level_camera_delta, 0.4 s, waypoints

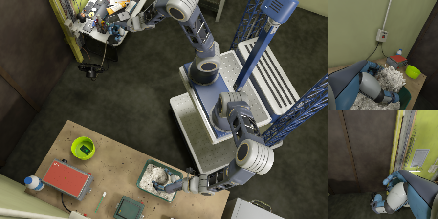R -231 1271 915, -55 71 -44, -62 0 78, 19, tips 14 18 91, 14 62 92, 5 37 62, -8 34 55. L 15 1365 231, -63 43 65, 70 -6 72, 62, tips 12 -2 105, 17 -77 105, 3 -77 105, -11 -77 102. Camera 1545, 2 93 38, 100 -2 0

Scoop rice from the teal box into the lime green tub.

R500500500500500500501t499499500i500499500m500500499r500500500 L500499499500500500485t504454489i500525498m500514499r500507500
